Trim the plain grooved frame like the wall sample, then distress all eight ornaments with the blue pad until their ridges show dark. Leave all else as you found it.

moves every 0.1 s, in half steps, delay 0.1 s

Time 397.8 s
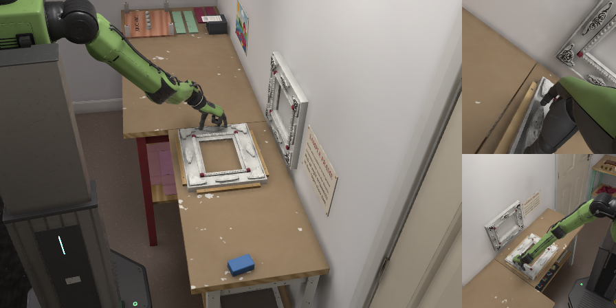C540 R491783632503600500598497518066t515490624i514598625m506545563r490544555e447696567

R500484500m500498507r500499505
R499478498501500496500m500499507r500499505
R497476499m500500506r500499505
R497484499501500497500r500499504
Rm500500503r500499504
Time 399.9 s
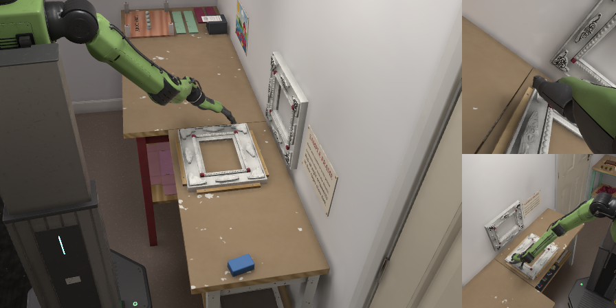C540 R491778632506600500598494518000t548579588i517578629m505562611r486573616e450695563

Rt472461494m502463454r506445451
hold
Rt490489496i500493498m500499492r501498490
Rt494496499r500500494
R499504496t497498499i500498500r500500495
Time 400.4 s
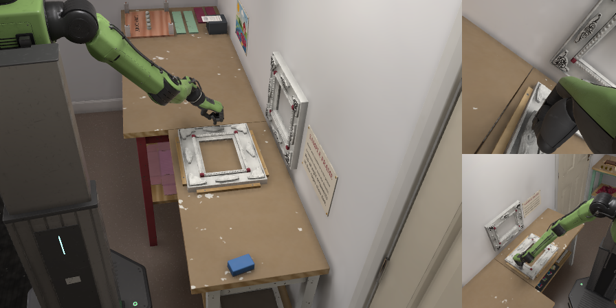C540 R491778632506600500598494518000t524546581i517549625m506543575r490540570e450695563

R497512491501502502500i500498500
R498518488t499499499r500500498
R497516492501502502500
R499514496501500502500
R500514500501500502500
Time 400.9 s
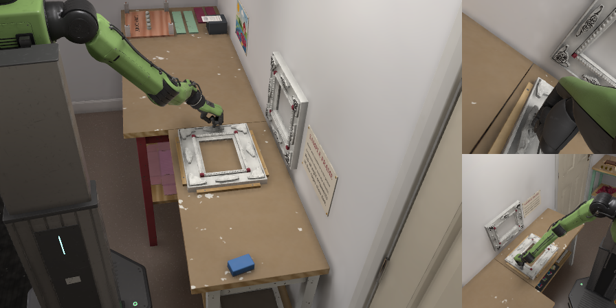C540 R491781631504600501598496517000t521545581i517547624m506543575r490540566e449696563

R497520499
R497524499499498504500i500501501
R497526499
Ri500501501
R494524500497500503500
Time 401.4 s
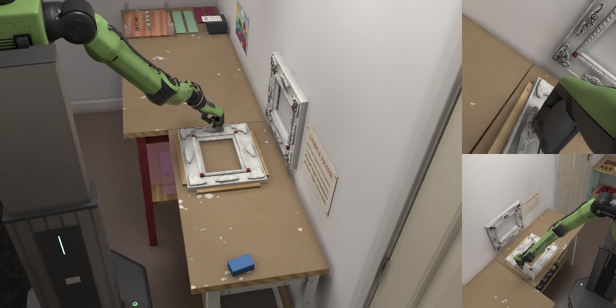C540 R491782631504600502598496517000t521544580i518544623m506543575r490540566e449696565

Ri499505502
Ri499504501
Ri499504501
Ri499506502
R496512499498500501500
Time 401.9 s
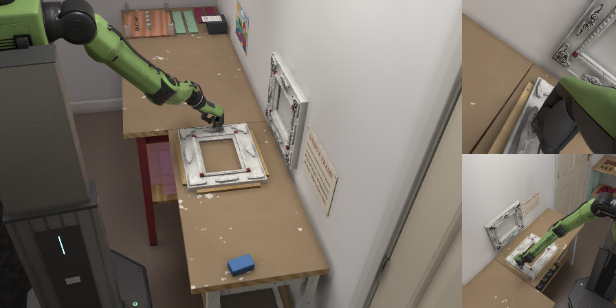C540 R491781631504600502598496517000t521544580i518545623m506543575r490540566e449696565

R496490499499500498500i499507502
R500482500501500496500
R505482503i500502500
Ri500496499
R499494496
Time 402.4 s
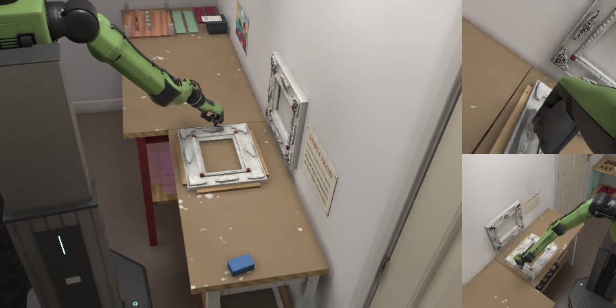C540 R491779631506600502598494517000t521544580i517550625m506543575r490540566e451695562

Ri500497499
hold
R501502502t500500502i500504501
Rt499498517i499518504m500501511
Rt496481538i501538505m499512533
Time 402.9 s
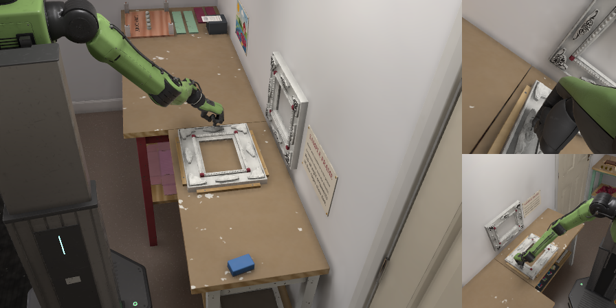C540 R491779631506600502598494517000t521544584i517552625m506543576r490540566e451695561

R498498501t495458541i502548500m499542547
Rt495447526i507542496m500556538
Rt498462508m501548519
Rt499479498m502529503
hold
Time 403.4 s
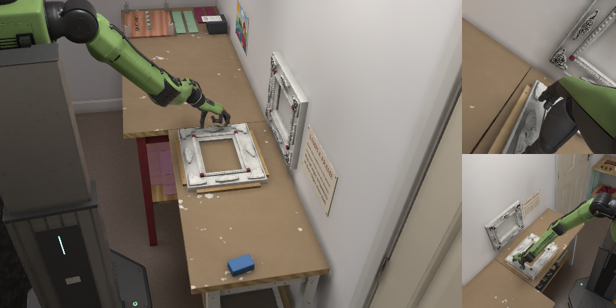C540 R491779631506600502598494517096t516492624i523605624m506601626r490540566e451695562

hold
Rm500502500
Rt500499500
R500498500t500511501i500491501m500494500
R499488498499502498500t500518501i500484501m500488500
R497474497501502496500t500517501i500485501m500488500
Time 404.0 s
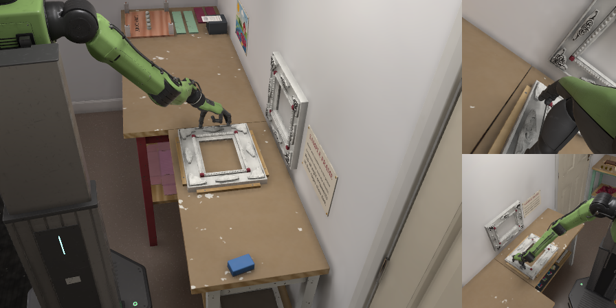C540 R491778631506600502598494517087t515497624i523597625m506601625r490540566e451695561

R488460489500504494500t500508500i500487500m500488500
R475454477499508492500t500506500i500494500m500488500
R461464452498512494500i500495500m500495500
R454478439499514496500m500495500
R468492456t500505500i500497500m500499500
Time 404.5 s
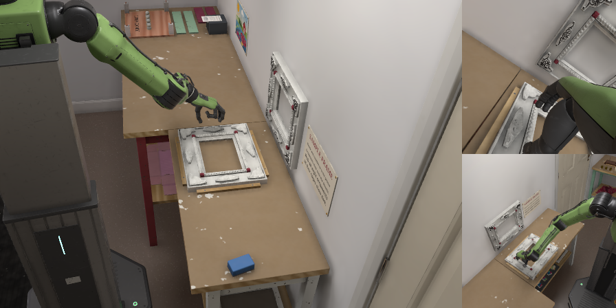C540 R484769622512599501599488509062t515509624i523585625m506587625r490540566e457693552

R486498484t500501500i501500500m500498500
R497502499m500499500
Ri500501500
hold
B501500495
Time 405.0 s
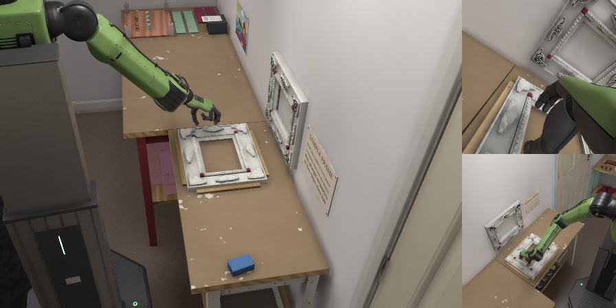C540 R483768620512599500599488508060t515510624i524584625m506585625r490540566e457693550

B502500487
B503500477
R502502499500502500500 B504500469
B506500461
B507500453
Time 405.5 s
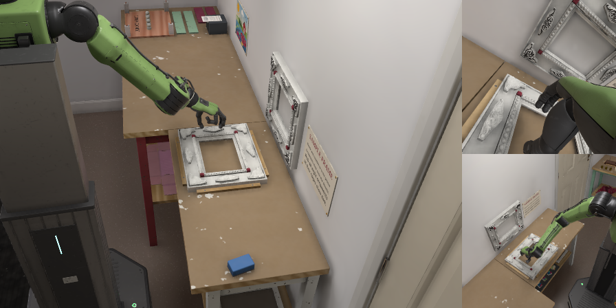C540 R492769610512599499599488497060t515510624i524584625m506585625r490540566e459693544

R499500498 B508500445
B509499438
B510499432
B511499428
B512499423
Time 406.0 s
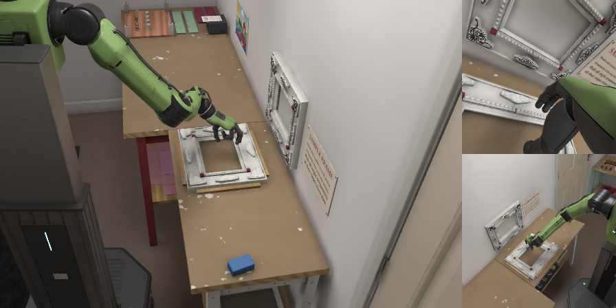C540 R509769586511599497597489477060t515510624i524584625m506585625r490540566e463693527

R495498496 B512499417
B512499414
B512499413
B513499413
B513499413
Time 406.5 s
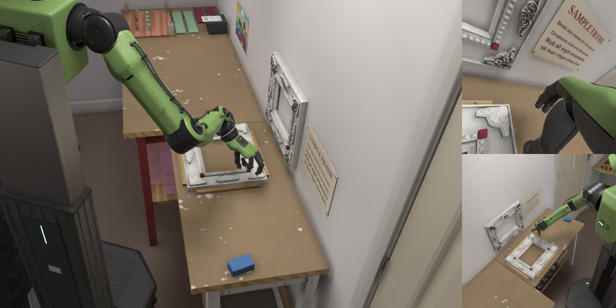C540 R524767542509599494585489449060t515510624i524584625m506585625r490540566e461690498

B513499413
R498520518 B513499415
B512499418
B512499421
B511499425
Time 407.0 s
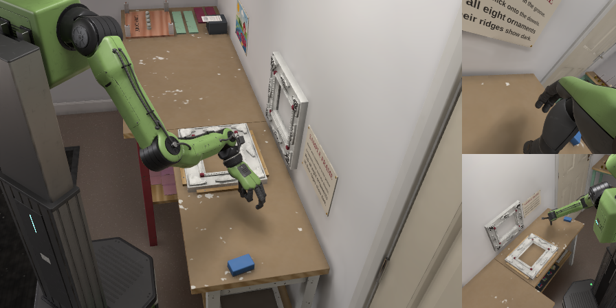C540 R525768501507599491566489426060t515510624i524584625m506585625r490540566e452691478

B510499430
R489504518 B509499436
B508499443
R499512514 B508500451
B506500458
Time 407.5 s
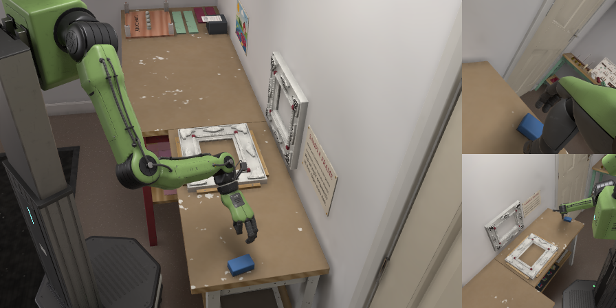C540 R517767471505599490548489413060t515510624i524584625m506585625r490540566e441691464

R499512512 B505500466
B504500474
R497510516 B503500483
R501512518
hold
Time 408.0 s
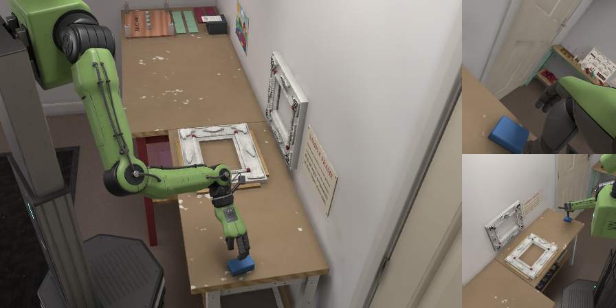C540 R512767460504599490541489409060t515510624i524584625m506585625r490540566e436691459

hold
hold
R502536514504500500500
R510560514508500502500
R516572514508500504500
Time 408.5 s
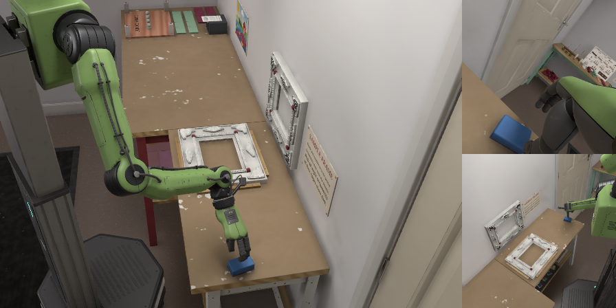C540 R514772461503600493541492409060t515510624i524584625m506585625r490540566e437693462

R518566513508500502500
R510546512
R502524510
hold
hold
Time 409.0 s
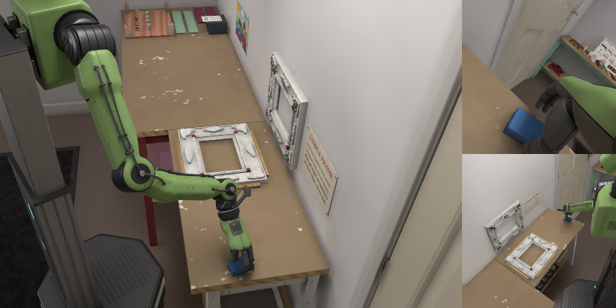C540 R516780461502600497541497409060t515510624i524584625m506585625r490540566e439696467

R500510512
hold
R502512510
R504514508498502500500
R506524508500502500500
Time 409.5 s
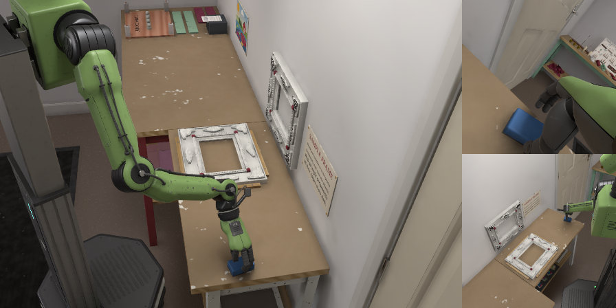C540 R516780461501600497541497409060t515510624i524584625m506585625r490540566e439696468

R504542510504502502500
R500548510504500502500
R498538510
R500524510502500500500
R500518508
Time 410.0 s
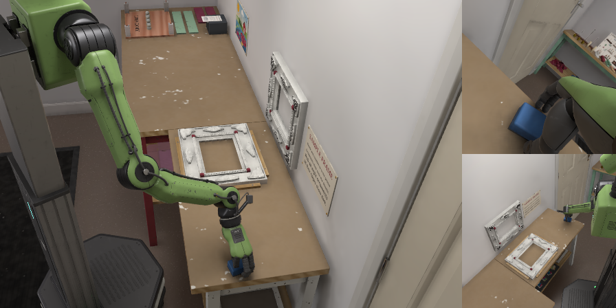C540 R517787460499600501540501408060t515510624i524584625m506585625r490540566e441699472

R500516510t500506500i500495500m500495500
R502512512
Ri500495500m500495500
Rt499504500i500495500m500495500
Ri500495500m500495500
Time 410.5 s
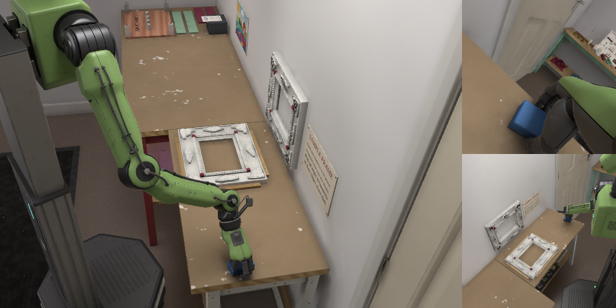C540 R516789460499600501540501408048t515515624i524579625m506579625r490540566e441699473

Rt500503500i500495500m500495500
Rt500504500i500495500m500495500
Rt500499500i500495500m500495500
Rt501509499i500496499m500496499
Rt502529493i499488497m500488496r500500498
Rt505546483i498481494m499481492r500500497
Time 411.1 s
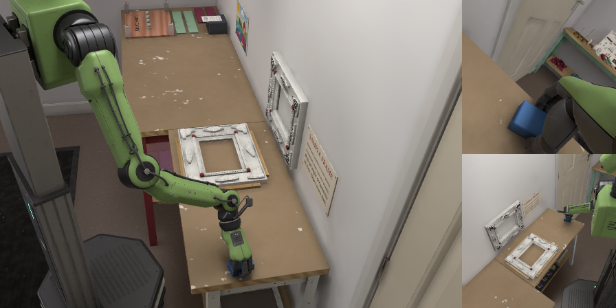C540 R516789460499600501540501408040t515518624i524573625m506573625r490540566e441699473

Rt505547481i498478494m499478491
Rt505547480i497475493m499476490r500500497
Ri497475492r500500497
hold
R504504516r500500497
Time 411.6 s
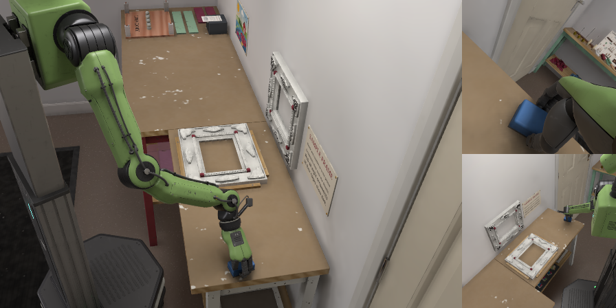C540 R516789460499600501540501408038t515520624i523573625m507573625r490540561e441699473

R503492518498496498500
R503476520496492496500r500501497
R501452526494484494500
R491440532492476492500
R477448539494470496500r500501499
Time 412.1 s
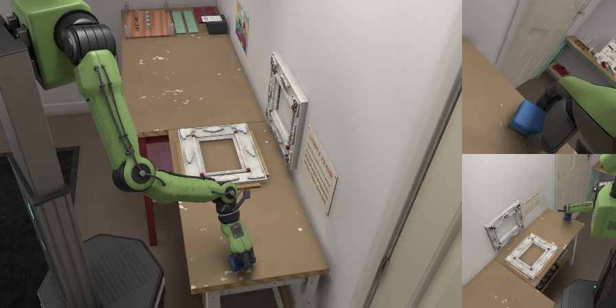C540 R516776463503600497552496414038t515520624i523573625m507573625r490541557e437695465

R467466549496464498500
R458486555500462502500
R454500557502460502500r499501499
R450510557502462504500
R448514555502462504500
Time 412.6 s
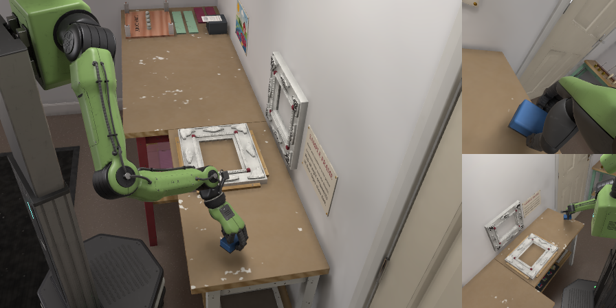C540 R508770471501600499575498434038t515520624i523573625m507573625r490542556e430688454

R446516552504462504500
R447518550504460504500
R445518550502462504500
R443518548502462502500
R439516548504462502500
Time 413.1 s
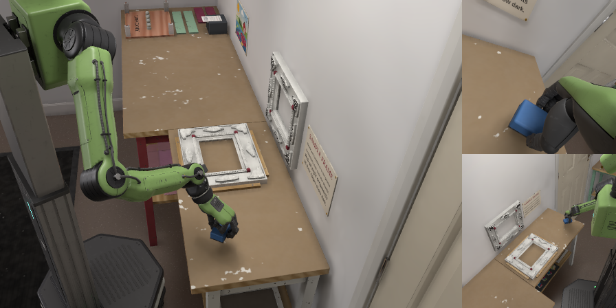C540 R498769482496600501594504467038t515520624i523573625m507573625r489543556e425685449

R437516546502462502500
R433514544502462502500
R433512542502460500500
R431512538502460498500
R429510536502462498500
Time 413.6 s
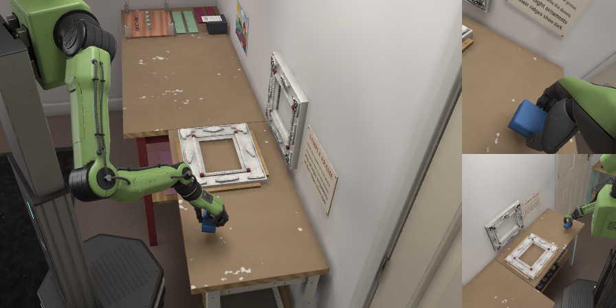C540 R490771490494600502600506498038t515520624i523573625m507573625r489543556e419684447

R427508534502462498500
R429504532502462496500
R427502528502462494500
R429500526500464494500
R435504520500468492500
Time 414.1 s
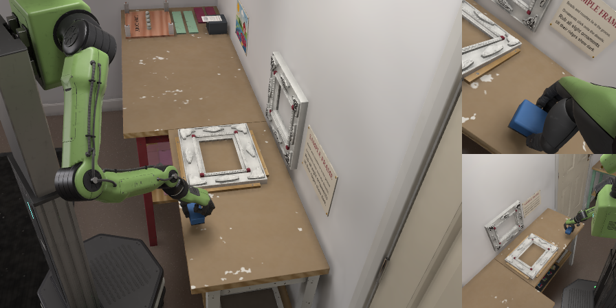C540 R477772499496600501595503532038t515520624i523573625m507573625r489543556e410684447

R450504515500476492500
R464500505500486494500
hold
hold
hold
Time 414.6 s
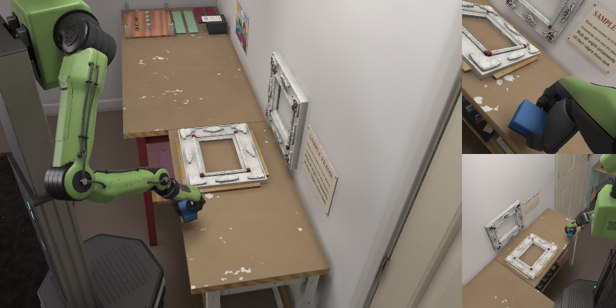C540 R473773502499600501590500543038t515520624i523573625m507573625r489543556e406685448

B500500503
B501500514
B502500531
R486496497 B503500548
B504500561
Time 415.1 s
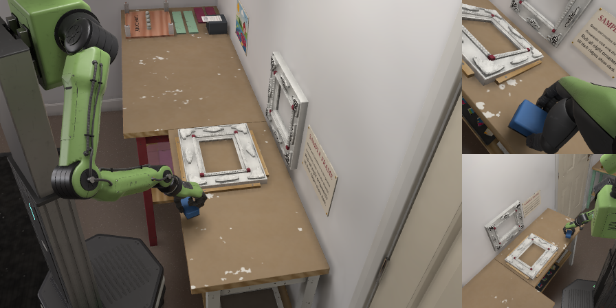C540 R476773512499600502586500552038t515520624i523573625m507573625r489543556e413685451

B505500569
R483494495 B505500574
R483494494 B505500574
B504500571
B504500563
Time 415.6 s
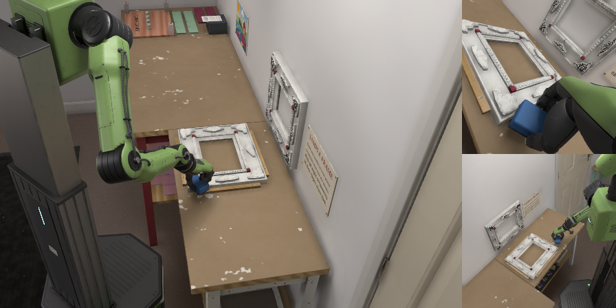C540 R480773540499600501571500570038t515520624i523573625m507573625r489543556e435685466

B503500552
B502500537
B501500520
R508502484
hold
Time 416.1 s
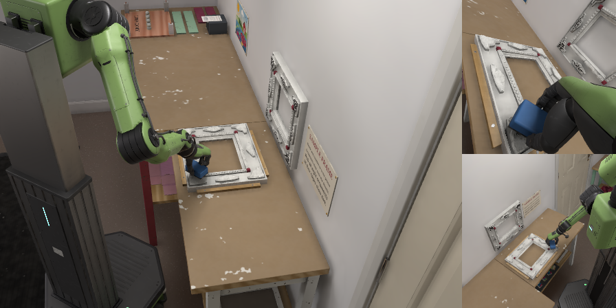C540 R479773551499600501563500578038t515520624i523573625m507573625r489543556e447682474

R504502497
hold
hold
hold
hold
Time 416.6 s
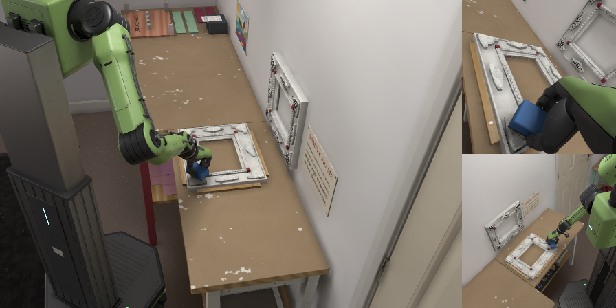C540 R479773551499600501563500578038t515520624i523573625m507573625r489543556e447682473

hold
hold
hold
R499518502498502499500
R497534501498504499500
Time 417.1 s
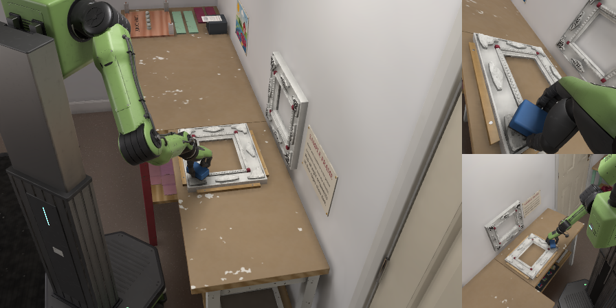C540 R479774551500600501563500577038t515520624i523573625m507573625r489543556e446683474

R489538508
R480530517
R467518526498498499500
R462508525498496499500
R488506505500498500500
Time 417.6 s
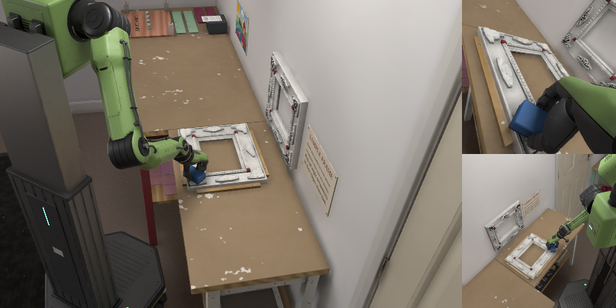C540 R473780556500600500563500578038t513520624i523573625m507574625r489543556e436692479

R525504482500504500500
R549504467500506500500
R548506468500506500500
R514506489500502500500
R477504513500498500500
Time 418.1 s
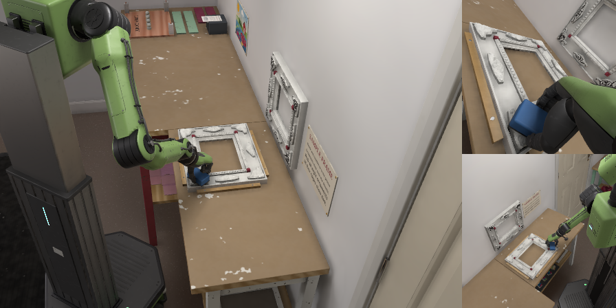C540 R480780551500600500566500575038t515520624i523573625m507573625r489543556e442688477

R456504529500494500500
R458504530500494500500
R489504508500498500500
R526504484500504500500
R549504467500506500500t507547479r500501500
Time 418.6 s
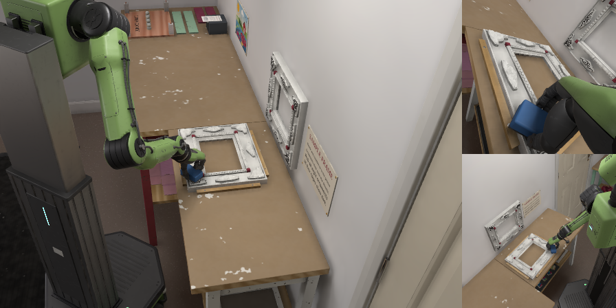C540 R475780554500600500564500577038t515520624i523573625m507573625r489543556e438691478

R546504467500506500500
R514506489500502500500
R477504513500498500500
R456504529500494500500
R453502539500494500500
